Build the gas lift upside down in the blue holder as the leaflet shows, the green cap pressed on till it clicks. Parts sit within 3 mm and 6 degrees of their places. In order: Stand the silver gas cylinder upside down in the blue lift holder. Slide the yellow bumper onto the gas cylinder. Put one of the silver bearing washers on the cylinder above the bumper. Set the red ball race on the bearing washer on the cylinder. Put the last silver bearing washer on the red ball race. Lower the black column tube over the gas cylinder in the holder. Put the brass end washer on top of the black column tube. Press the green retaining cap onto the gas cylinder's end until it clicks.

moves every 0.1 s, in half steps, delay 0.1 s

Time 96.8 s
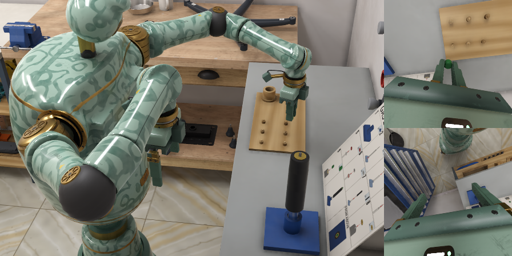C536 R480688468500600501528499596110e452643401 L570737579500600501550499587018e515672624

L490444409
L491444410
L490444411
L488444410
L490444409
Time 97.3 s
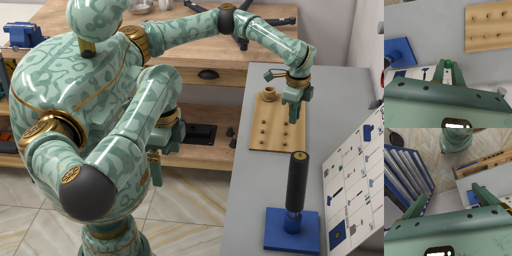C536 R480688468500600501528499596110e452643401 L567722554500600501550500587018e522664610

L491444410
L491446410
L490446409
L488448407
L488448407
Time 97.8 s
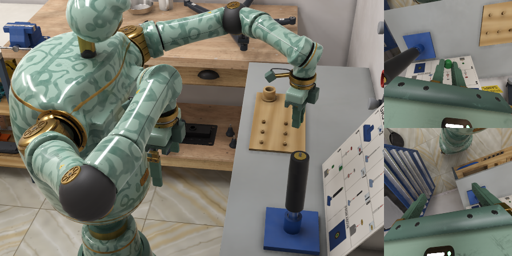C536 R480688468500600501528499596110e452643401 L565707529499600501550500587018e526655589

L488450407
L489456406
L489462406
L489470413
L490478424
